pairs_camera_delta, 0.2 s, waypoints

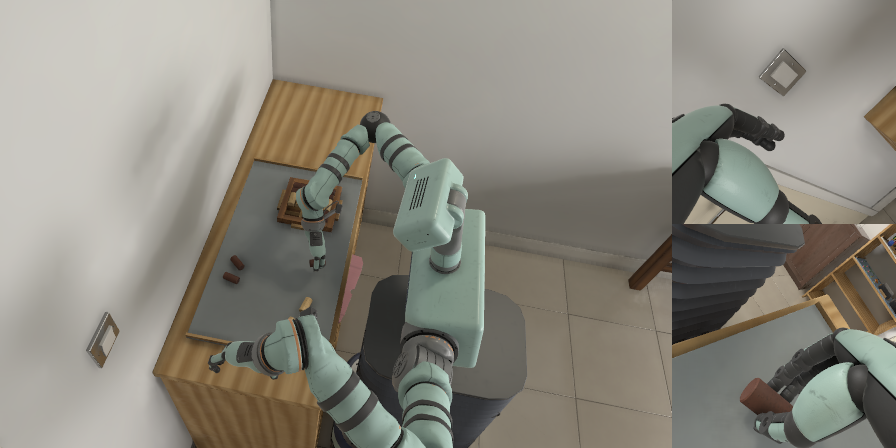R -52 109 1548, -7 58 81, 12 81 -57, 18, tips 12 23 105, 18 52 106, 3 54 105. L -158 255 941, -7 60 79, 98 18 -6, 81, tips 13 10 103, 18 -89 104, 3 -90 105. Base. Camera 1367, 7 -60 -80

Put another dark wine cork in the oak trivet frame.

R: position x=-7 y=-48 z=+25 rotation rx=+4.9 ry=+2.5 rz=+3.7 grip=-15 thumb thumb_x=+1 thumb_y=+11 thumb_z=-3 index index_x=-1 index_y=-7 index_z=-2 middle middle_x=+0 middle_y=-2 middle_z=-1 | L: position x=+0 y=+0 z=+0 rotation rx=-0.1 ry=+0.0 rz=+0.0 | base forward=+0 left=+0 turn_left=+0.0
